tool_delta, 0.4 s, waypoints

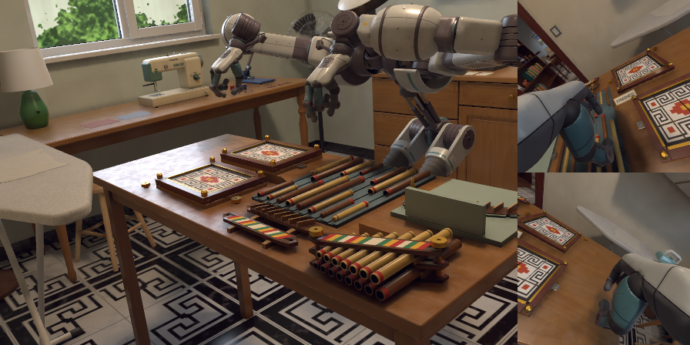R -136 288 1778, -1 100 -1, -83 -1 -56, 10, tips 24 37 133, 26 80 135, 9 54 93. L 149 308 1407, -2 100 0, 65 1 76, 38, tips 22 -18 143, 22 -98 145, 8 -54 93. Base. Camera 1265, -3 31 95, 99 10 0

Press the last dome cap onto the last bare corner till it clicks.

R500500500500500500500t500499500i500500500m500500500 L494505501499499500499t500500500i500500500m500500500 B500500500
